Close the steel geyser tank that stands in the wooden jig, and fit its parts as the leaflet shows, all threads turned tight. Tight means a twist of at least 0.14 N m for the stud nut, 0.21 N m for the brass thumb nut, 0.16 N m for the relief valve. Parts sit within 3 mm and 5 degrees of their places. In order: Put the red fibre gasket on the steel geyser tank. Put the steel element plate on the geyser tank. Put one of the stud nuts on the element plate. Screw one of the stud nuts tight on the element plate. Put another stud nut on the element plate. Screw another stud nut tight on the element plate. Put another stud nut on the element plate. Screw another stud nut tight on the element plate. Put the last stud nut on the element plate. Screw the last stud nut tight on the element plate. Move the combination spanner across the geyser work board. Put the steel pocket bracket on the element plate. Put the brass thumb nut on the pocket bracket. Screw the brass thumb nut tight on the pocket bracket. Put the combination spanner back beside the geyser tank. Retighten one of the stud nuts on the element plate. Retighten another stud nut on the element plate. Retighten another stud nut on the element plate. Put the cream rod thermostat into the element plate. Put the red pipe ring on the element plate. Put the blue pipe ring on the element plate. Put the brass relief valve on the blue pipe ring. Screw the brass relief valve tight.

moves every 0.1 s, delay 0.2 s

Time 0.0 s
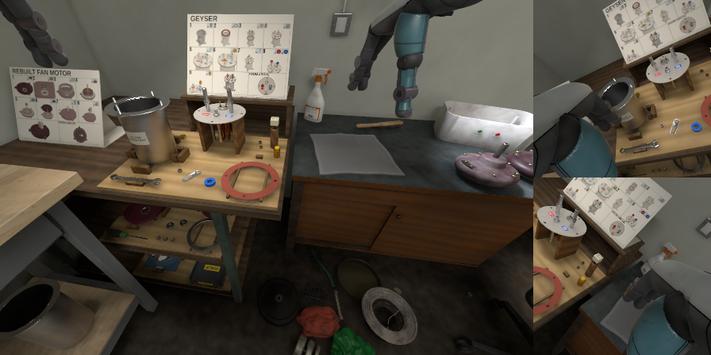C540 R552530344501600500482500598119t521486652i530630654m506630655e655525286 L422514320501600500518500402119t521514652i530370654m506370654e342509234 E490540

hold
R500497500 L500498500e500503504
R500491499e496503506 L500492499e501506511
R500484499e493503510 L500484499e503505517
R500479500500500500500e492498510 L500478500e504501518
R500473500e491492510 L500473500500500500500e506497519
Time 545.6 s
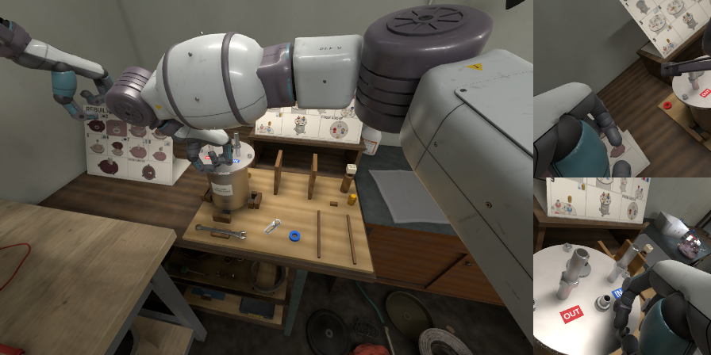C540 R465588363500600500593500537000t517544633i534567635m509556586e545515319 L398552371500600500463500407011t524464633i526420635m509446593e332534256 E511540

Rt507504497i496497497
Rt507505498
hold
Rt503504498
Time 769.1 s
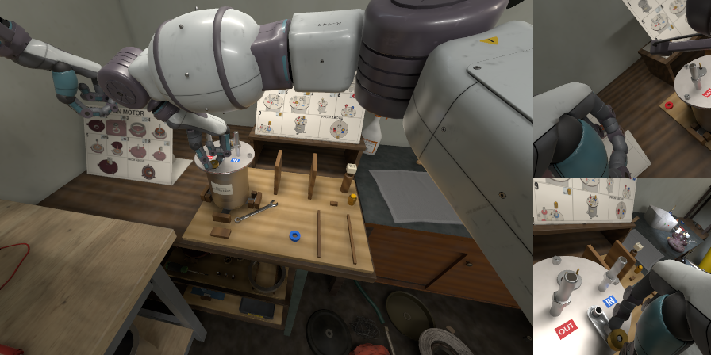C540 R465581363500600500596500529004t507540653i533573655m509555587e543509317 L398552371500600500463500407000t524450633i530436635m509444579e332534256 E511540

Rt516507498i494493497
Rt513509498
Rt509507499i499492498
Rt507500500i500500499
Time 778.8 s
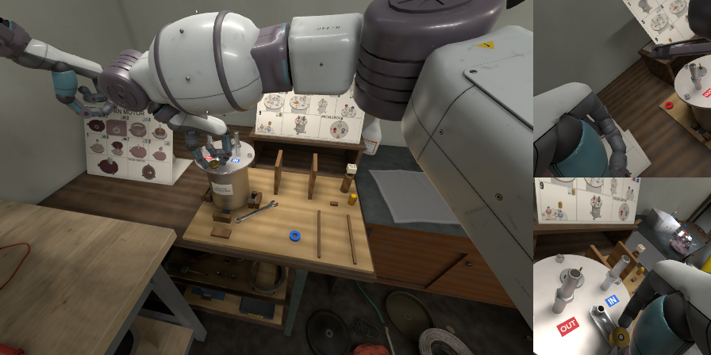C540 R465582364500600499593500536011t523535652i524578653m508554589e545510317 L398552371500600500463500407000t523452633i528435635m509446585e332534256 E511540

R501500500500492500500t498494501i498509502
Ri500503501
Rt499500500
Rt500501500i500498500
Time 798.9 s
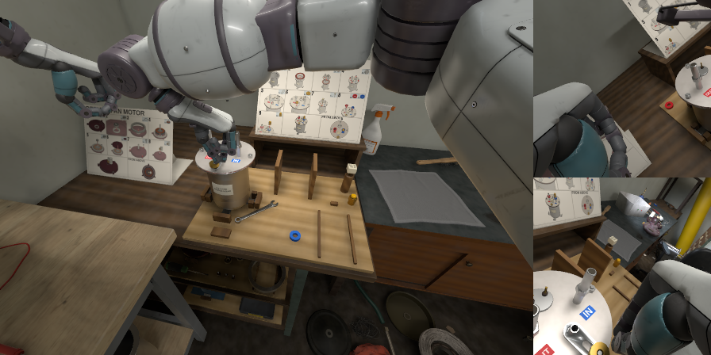C540 R471576359500600505599499513000t521549653i525565655m509554588e549503315 L398552371500600500463500407000t524452633i528435635m509446585e332534256 E511540

R512513493502483498500t500503499i500502500m500500502e526513503
R513513493503483498500m500500504e527512502
R513514495503483499500i500501500m500500504e524507500
R513513497503484499500e522501498
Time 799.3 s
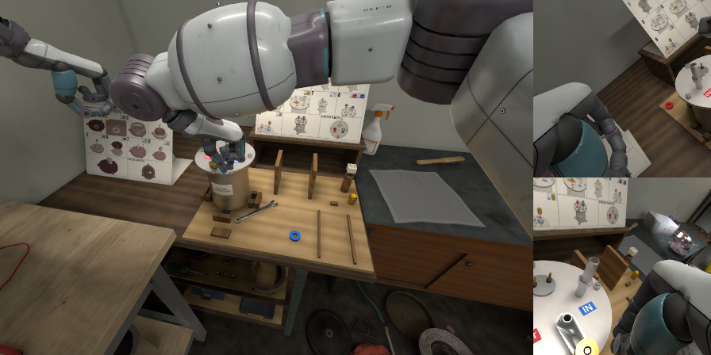C540 R476581357500600508594497534000t521547653i526564655m509554586e557505316 L398552371500600500463500407000t524452633i528435635m509446585e332534256 E511540

R513513498502484498500m500500502e521499497
R513512500502483498500e521498496
R514513502502483498500e523497495
R514511504503484498500e522498495
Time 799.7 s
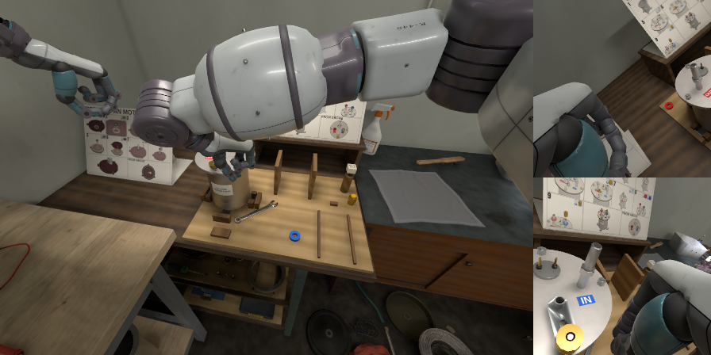C540 R481587356500599512583493556000t521547653i526563655m509554590e566507315 L398552371500600500463500407000t524452633i528435635m509446585e332534256 E511540

R512510504503484497500t500503499
R511510505503483497500
R510509505503483497500
R510509506502484498500
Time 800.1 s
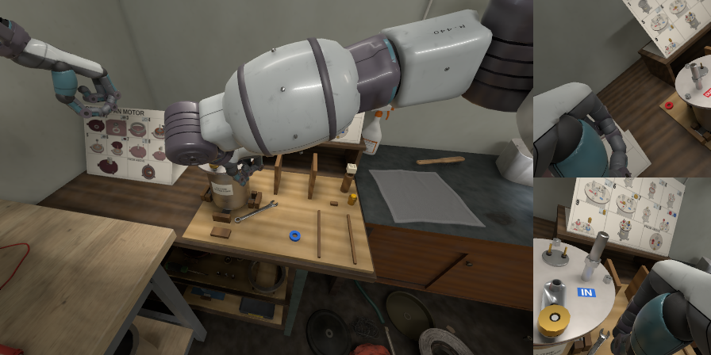C540 R487592357501599516566488574000t521547653i526563655m509554591e576506313 L397552371500600500463500407000t524452633i528435635m509446585e332534256 E511540

R511509508502484497500e521497493
R511509508503483497500e521496492
R511508509503484497500m500500499
R511508510502484497500 Li500501500
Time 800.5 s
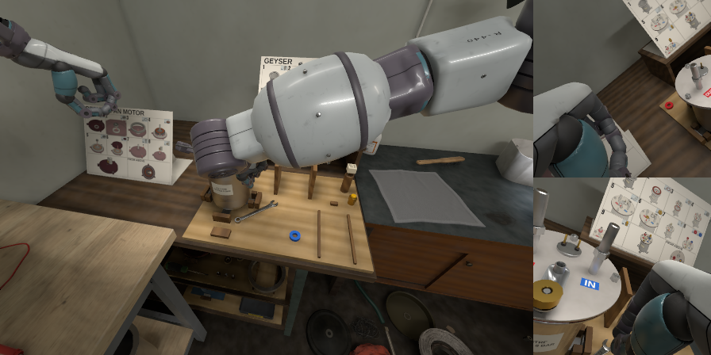C540 R492596360501598520543482589000t521547653i526563655m509554591e586505310 L398552371500600500463500407000t524452633i528435635m509446585e332534256 E511540

R512508511502484497500i500503501
R512509511503483497500e522501491
R511509511503483496500i500502500e521499491
R511509511503484496500t500505498i500497499m500500499e518502492
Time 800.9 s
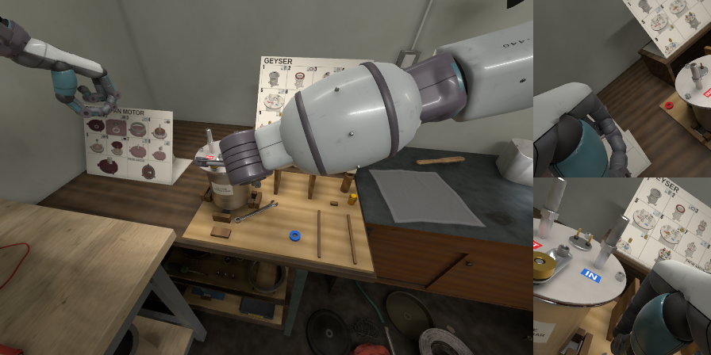C540 R496600365501597523519477595000t521547653i526565655m509554590e595505307 L397552371500600500463500407000t524452633i528435635m509446585e332534256 E511540

R510510511503484496500t501513495i502489495m500500497e519503492
R510510510502484496500t500504499i500500499m500500496
R509510510502484496500t500502499i500502500
R508511509502484496500
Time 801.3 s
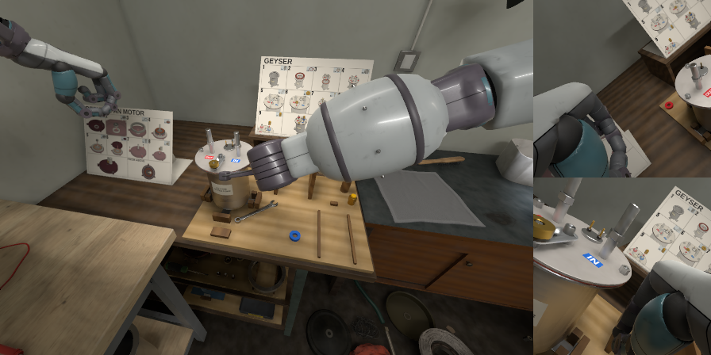C540 R501604369502596528494473596000t520548653i527562654m509554588e603506304 L398552371500600500463500407000t524452633i528435635m509446585e332534256 E511540

R508511508503484496500i500503501m500500501e514502493
R508512508503485496500
R508514508502486496500i500502500m500501500
R509522509501491497500
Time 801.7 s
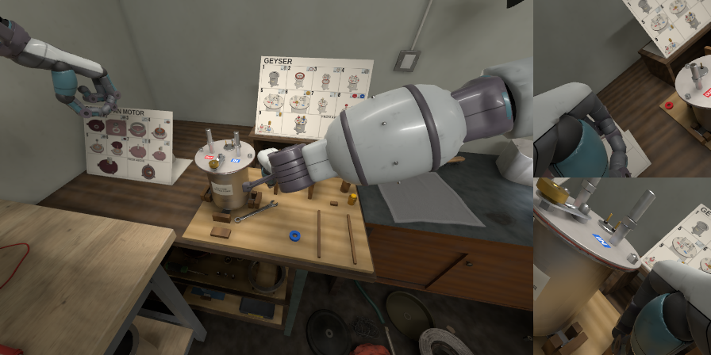C540 R504608373501595531470470591000t520547653i526564655m509554586e608507301 L397552371500600500463500407000t524452633i528435635m509446585e332534256 E511540

R510530510m500500499e506521503
R507532508500499500500e503524505
R503527505e501523505
R501517501e501515503
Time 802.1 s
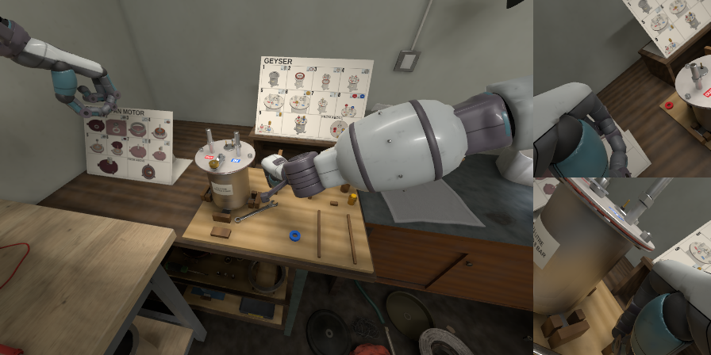C540 R508619377501595532459471587000t520547652i527563655m509555586e610515302 L397551371500600500463500407000t524452633i528435635m509446585e332534256 E511540

R500507499
R500500500
Ri500503500
hold
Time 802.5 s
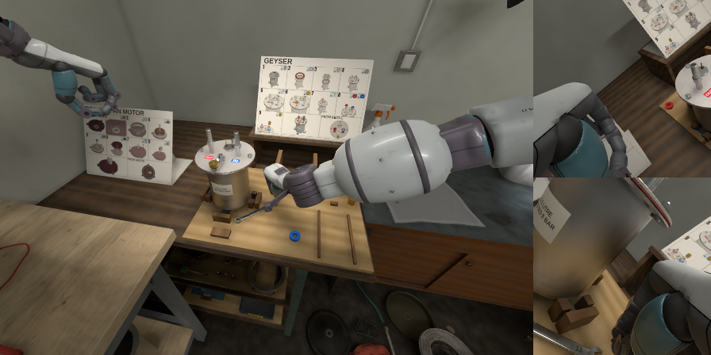C540 R508625378501595533459471586000t520547652i527563655m509554586e611519303 L398552371500600500463500407000t524452633i528435635m509446585e332534256 E511540

R498505500
R497512500
R497516500t500502499
R498516501500500501500e496512504
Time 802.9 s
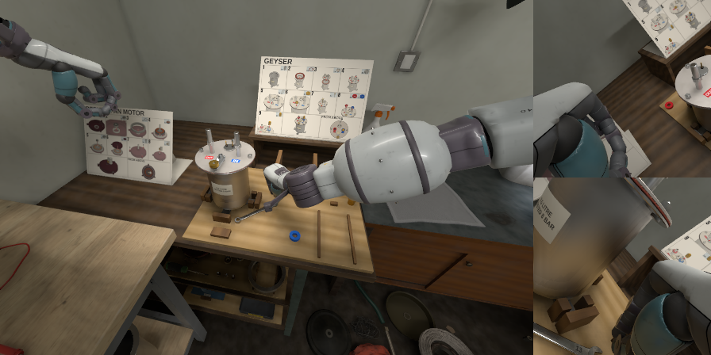C540 R508625378501595533459471586000t520547652i527563655m509554586e610520303 L398552371500600500463500407000t524452633i528435635m509446585e332534256 E511540

R499511501e499508502
hold
hold
hold
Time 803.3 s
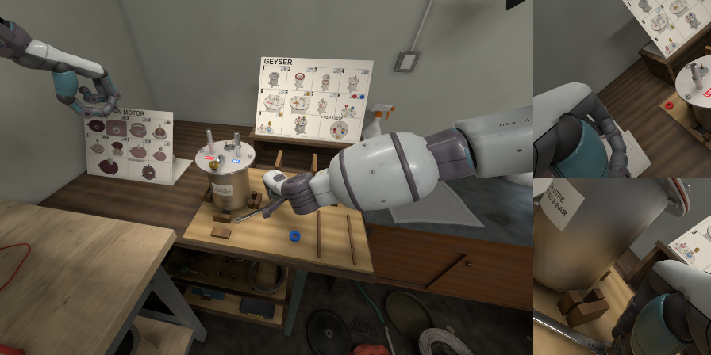C540 R507632378500595532459470586000t520547652i527562655m509554586e610525305 L398552371500600500463500407000t524452633i528435635m509446585e332535256 E511540

hold
R500502500
R500504500
R500505500
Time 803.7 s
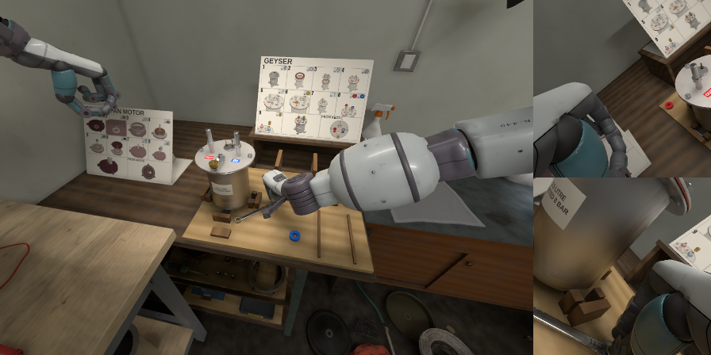C540 R507631378500595533459470586000t520547652i527562655m509554586e610525305 L398552371500600500463500407000t524452633i528435635m509446585e332534256 E511540

R500505500
R500505500500501499500
R500505500
R500500500500500500500 Li500502499
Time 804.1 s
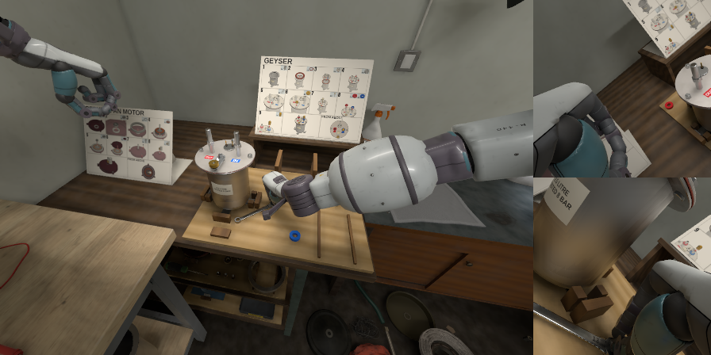C540 R507633378500595532459470587000t520547652i527562655m509554586e609527305 L398552371500600500463500407000t524452633i528435635m509446585e332534256 E511540

Lt500498500
Ri500503500
hold
hold
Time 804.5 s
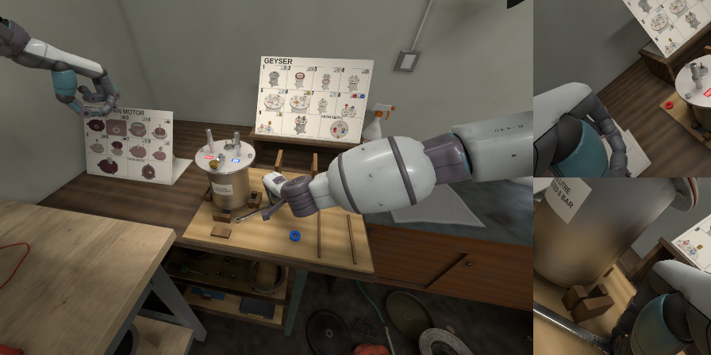C540 R507634378501595532460471587000t520547652i527563655m509554586e609527305 L398552371500600500463500407000t524452633i528435635m509446585e332534256 E511540

Ri500504500
hold
R500501500
R500502500 Li501501499
R500502500
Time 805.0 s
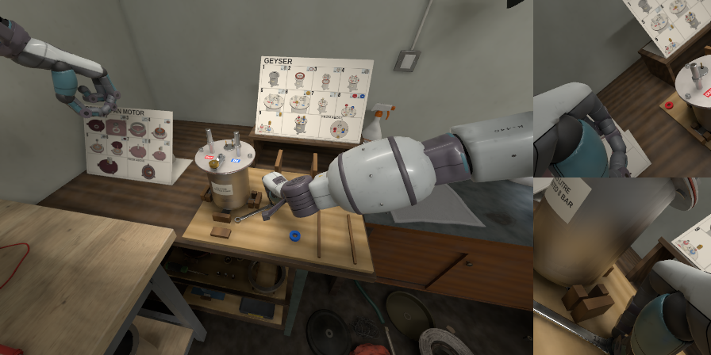C540 R507634378501595533460470587000t520547652i527563655m509554586e609527305 L398552371500600500463500407000t524451633i528435635m509446585e332534256 E511540

R500503499
R503503495500502500500
R506502491500505500500t501504498i500500499
R507502488500507500500t502514495i502489495
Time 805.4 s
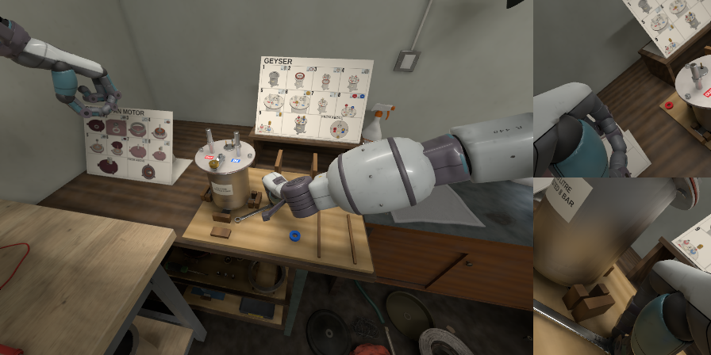C540 R507634378501595533460470587000t519548652i527563655m509554586e609528305 L398552371500600500463500407000t524451633i529434635m509446585e332534256 E511540

R507502487500507500500t504524490i504479489m500500498
R506502486500507500500t504526491i503478489m500500496
R505501487500507500500
R504501487500507500500m500500497
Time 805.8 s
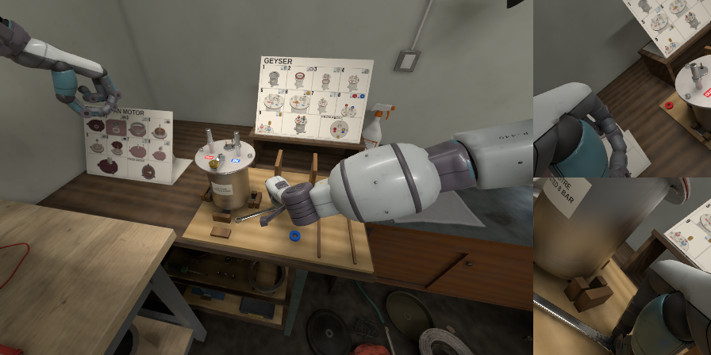C540 R510634372504595532469470590000t517552650i525563654m509554584e612530304 L398552371500600500463500407000t524451633i529434635m509446585e332534256 E511540

R504501487500507499500t507523491m500501497
R504502486499507499500t507521492i505477490
R503502486499507500500t507523491i505474488m500501498
R503502486500507500500
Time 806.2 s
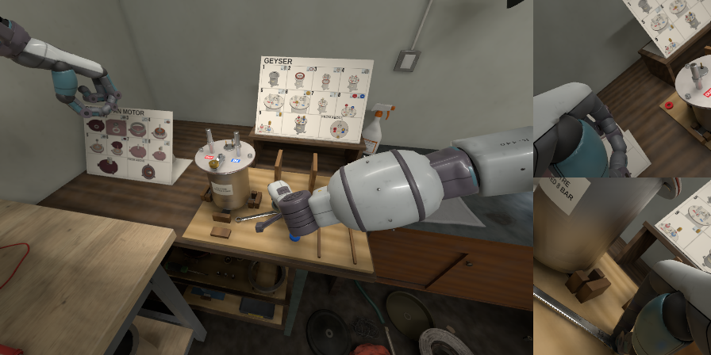C540 R512634367507595532479470593000t517554651i525565655m509555580e612532304 L398552371500600500463500407000t524451633i529434635m509446585e332534256 E511540

R503502486500507500500
R502502486500507499500t507523491i505472488
R500502485500507499500
R500502485500507500500
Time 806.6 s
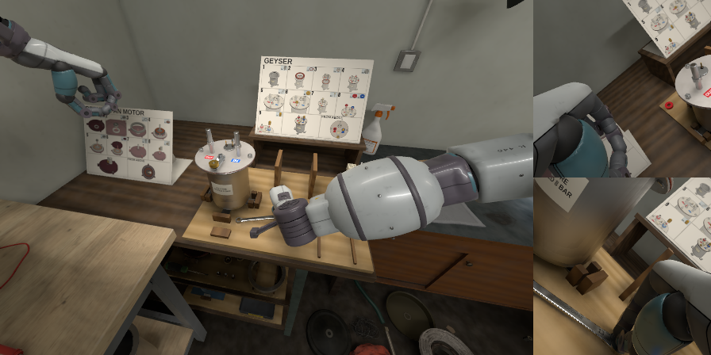C540 R514634361510595531488470595000t517555651i525565655m509556579e612535304 L397552371500600500463500407000t524451633i529434635m509446585e332534256 E511540

R499502485499506500500t506513496i503481493
R499502486499506500500t506510497i502485494m500500502
R498502486500507499500t505506498i501489496m500499504
R498502485500507499500t505498501i499500500m500499506
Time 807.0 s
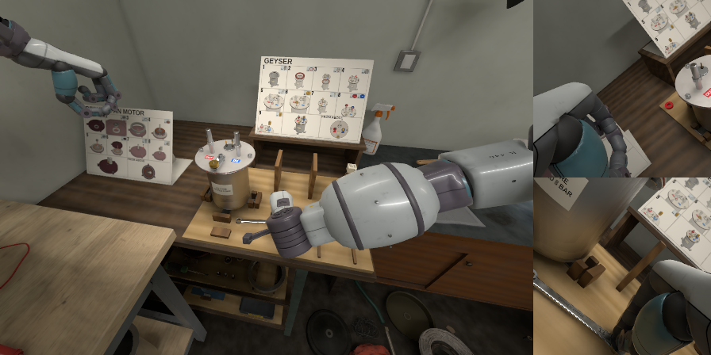C540 R514634355513595530497470595000t517554652i525565655m509556579e610538305 L398552371500600500463500407000t524451633i529434635m509446585e332534256 E511540

R497503486499507500500t505499501i500501500m500499508
R498503491m500500507 Lt501499499
Rt505510498i502487496m500500503
R499503499500500499500t504499501i500498500 Lt500499499
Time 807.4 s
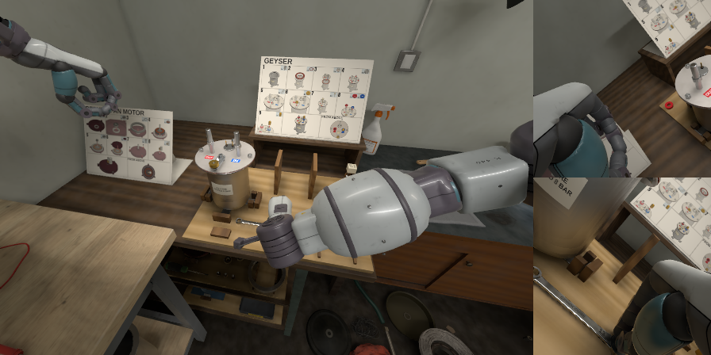C540 R513634350516595528506471595000t517553652i525566655m509554587e608540307 L398552371500600500463500407000t524451633i529434635m509446585e332534256 E511540

Ri500499500m500500502
hold
R500499500t505500500i501497499m500500503
R500494500t505507498i502488496m499500500
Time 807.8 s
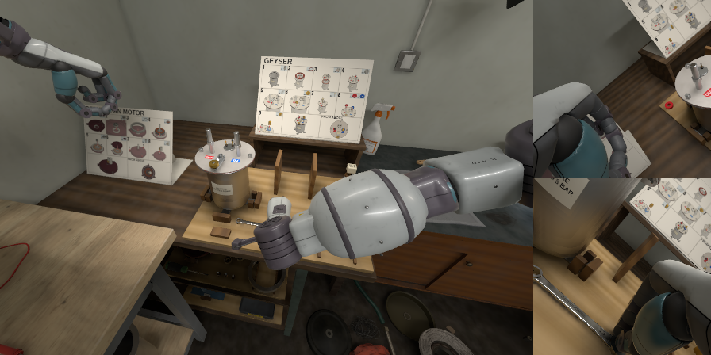C540 R513634349517594528506470595000t517553652i525567656m509554590e607541307 L398552371500600500463500407000t524451633i529435635m509446585e332534256 E511540

R500488500t506517494i503480492m500500497
R500484500t506523491i504474489m500500496
R500484500i504476490m500500496e501487499
R500489500t507520492i504478491m500500496
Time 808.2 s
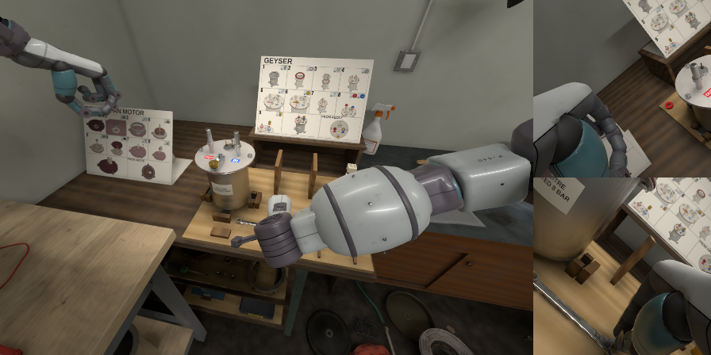C540 R513630349517595528506471595000t517553652i525565655m509554588e608539306 L398552371500600500463500407000t524451633i529435635m509446585e332534256 E511540

Rt506517494i502482493m500500496
Rm500500496
Rt505513495i502484494m500500496
Rt504502499i501496499m500500496
